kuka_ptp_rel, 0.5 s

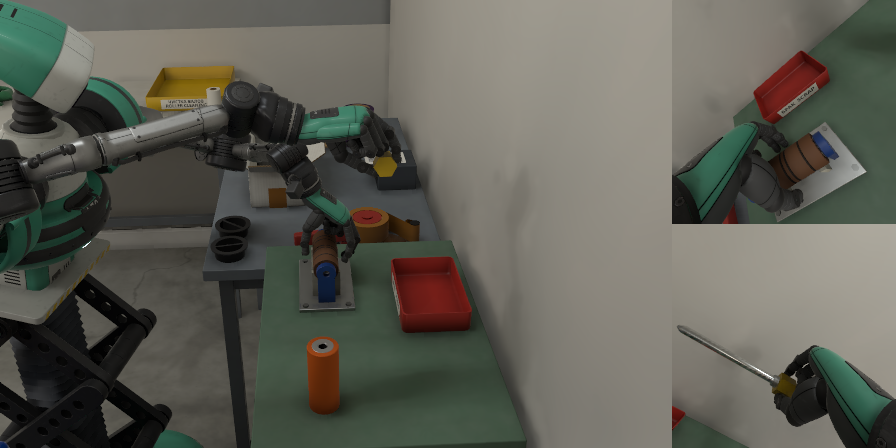R joints 140 39 -116 91 -115 38 -119, 675 -110 393, 57 13 -81, 79 18 59, 8, tips 14 35 122, 14 72 124, 6 45 62, -10 43 56, -22 41 51. L joints 65 38 -53 105 44 -98 61, 536 146 82, -17 -4 -98, -96 -22 18, 64, tips 15 -7 124, 24 -86 125, 6 -86 125, -10 -40 66, -22 -39 59. Torso joints 237. Camera 790 -1064 819, -17 86 -48, 98 18 -1

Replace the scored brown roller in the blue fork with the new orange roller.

R: PTP_REL {A1 0.09, A2 0.09, A3 0.01, A4 0.17, A5 -0.05, A6 0.07, A7 0.07}
R: GRIP(0.0)
L: PTP_REL {A1 -0.14, A2 0.14, A3 0.06, A4 0.08, A5 -0.14, A6 -0.10, A7 0.38}
L: GRIP(31.4)
L: SET_thumb({thumb_x 0.1, thumb_y -7.5, thumb_z -0.7})
L: SET_index({index_x 0.2, index_y 9.0, index_z -0.8})
L: SET_middle({middle_x 0.0, middle_y 8.1, middle_z -0.6})
